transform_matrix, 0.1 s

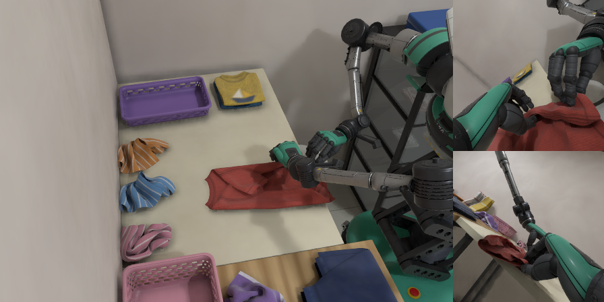R 458 -99 786, 70 38 -61, 53 30 79, 1, tips 15 37 125, 20 53 126, 4 52 126, -13 47 122, -28 49 109. L 551 -116 795, 1 -41 -91, -4 91 -41, 16, tips 15 -31 124, 21 -61 126, 4 -62 125, -12 -59 122, -27 -61 109. Base. Camera 921 792 1772, -14 -71 -69, -98 19 0
right matrix: -0.481 0.531 0.697 0.458 0.876 0.298 0.378 -0.099 -0.007 0.793 -0.609 0.786; gripper: 0.001; thumb: 0.015 0.037 0.125; index: 0.020 0.053 0.126; middle: 0.004 0.052 0.126; ring: -0.013 0.047 0.122; little: -0.028 0.049 0.109
left matrix: -0.999 -0.037 0.015 0.551 -0.040 0.912 -0.407 -0.116 0.002 -0.408 -0.913 0.795; gripper: 0.016; thumb: 0.015 -0.031 0.124; index: 0.021 -0.061 0.126; middle: 0.004 -0.062 0.125; ring: -0.012 -0.059 0.122; little: -0.027 -0.061 0.109
base: 0.000 0.000 0.000

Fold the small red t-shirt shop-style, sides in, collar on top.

right matrix: -0.480 0.531 0.698 0.458 0.877 0.298 0.376 -0.099 -0.008 0.793 -0.609 0.786; gripper: 0.000; thumb: 0.017 0.059 0.117; index: 0.019 0.041 0.121; middle: 0.004 0.045 0.123
left matrix: -0.999 -0.037 0.015 0.551 -0.040 0.912 -0.407 -0.111 0.002 -0.407 -0.913 0.795; gripper: 0.008; thumb: 0.015 -0.035 0.124; index: 0.021 -0.055 0.126; middle: 0.004 -0.057 0.125; ring: -0.012 -0.054 0.122; little: -0.027 -0.056 0.109
